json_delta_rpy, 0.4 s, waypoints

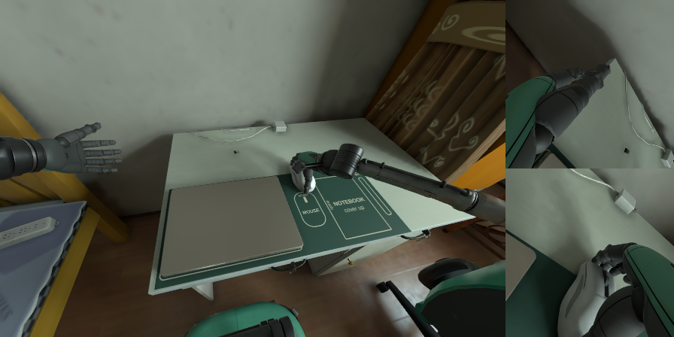R 505 -284 772, 6 0 -100, 100 -2 6, 96, tips 14 -13 122, 20 108 122, 4 109 125, -13 109 120, -28 100 104. L 567 218 941, 41 -88 -25, -60 -47 65, 34, tips 69 -88 87, 32 -133 108, 6 -141 114, -21 -133 109, -46 -112 94. Base. Head -13 36. Camera 176 -20 1219, 65 -18 -74, -22 -97 5

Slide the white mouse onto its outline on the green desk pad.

{"right": {"position": {"x": -12.0, "y": 0.7, "z": -1.2}, "rotation": {"roll": 0.0, "pitch": 0.1, "yaw": 0.0}, "grip": 0.96, "thumb": {"thumb_x": 0.0, "thumb_y": 6.5, "thumb_z": 2.2}, "index": {"index_x": 0.0, "index_y": -1.6, "index_z": 0.8}, "middle": {"middle_x": 0.0, "middle_y": -5.6, "middle_z": 1.0}, "ring": {"ring_x": 0.0, "ring_y": 0.2, "ring_z": 0.9}, "little": {"little_x": -0.6, "little_y": 2.5, "little_z": -1.7}}, "left": {"position": {"x": 0.4, "y": 0.1, "z": -0.4}, "thumb": {"thumb_x": 0.1, "thumb_y": -0.1, "thumb_z": 0.2}, "index": {"index_x": 0.3, "index_y": -1.5, "index_z": -1.5}, "ring": {"ring_x": -0.4, "ring_y": 0.8, "ring_z": -0.2}, "little": {"little_x": 0.2, "little_y": 0.8, "little_z": 0.1}}}
